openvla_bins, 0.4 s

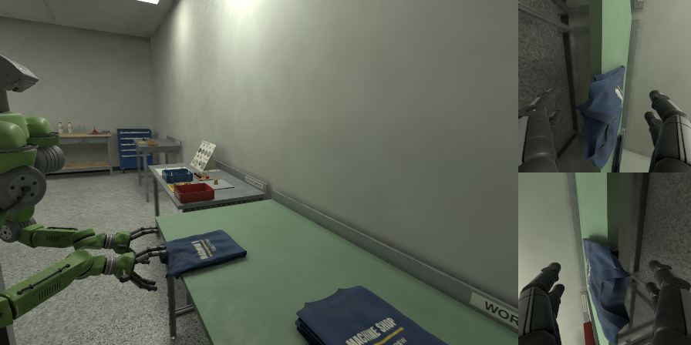R -378 358 1017, 82 23 53, -30 95 5, 126, tips 18 -72 147, 18 72 147, -18 72 146, -18 -72 147. L -475 318 1189, 82 22 53, 30 -95 -6, 126, tips 18 73 147, 18 -72 147, -18 -72 147, -18 72 146. Base. Camera 1435, 3 -98 -22

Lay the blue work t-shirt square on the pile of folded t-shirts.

128 136 134 136 130 115 255 128 127 128 128 128 128 128 128 128 128 128 128 131 138 128 135 131 116 255 128 128 128 128 128 128 128 128 128 128 128 128 128 128 128
